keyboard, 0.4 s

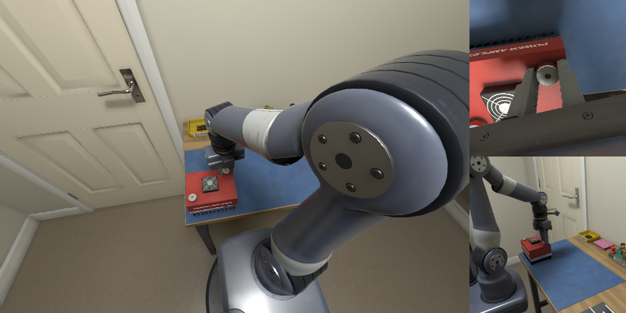R -29 515 333, 0 100 0, 95 0 31, 25. Base. Camera 624, 0 80 60, 100 0 0

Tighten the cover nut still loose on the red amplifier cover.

> e6 x6
